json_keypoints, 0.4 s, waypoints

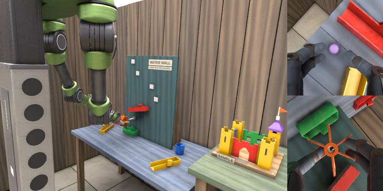R 549 183 143, 84 26 -47, 1 86 51, 33, tips 0 -24 144, 12 26 146, -12 26 147. L 640 507 56, 34 25 -91, 60 -80 0, 35, tips 0 27 145, 12 -26 147, -12 -26 147. Base. Camera -308 -829 588, 72 67 -18, 69 -72 4
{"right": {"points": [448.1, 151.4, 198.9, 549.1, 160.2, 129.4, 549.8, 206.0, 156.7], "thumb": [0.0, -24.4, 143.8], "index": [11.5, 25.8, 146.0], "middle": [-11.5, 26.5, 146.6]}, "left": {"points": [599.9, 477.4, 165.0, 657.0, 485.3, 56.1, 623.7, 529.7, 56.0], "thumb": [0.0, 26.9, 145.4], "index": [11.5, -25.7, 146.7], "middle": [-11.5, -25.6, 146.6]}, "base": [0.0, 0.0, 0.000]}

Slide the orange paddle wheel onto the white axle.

{"right": {"points": [454.3, 153.0, 200.4, 555.8, 168.4, 135.3, 555.7, 202.0, 154.7], "thumb": [0.0, 4.8, 131.7], "index": [11.5, -0.8, 137.2], "middle": [-11.5, -2.3, 135.6]}, "left": {"points": [600.0, 477.2, 165.1, 657.2, 484.9, 56.3, 623.7, 529.6, 56.2], "thumb": [0.0, 26.8, 144.6], "index": [11.5, -26.0, 146.8], "middle": [-11.5, -26.1, 145.8]}}
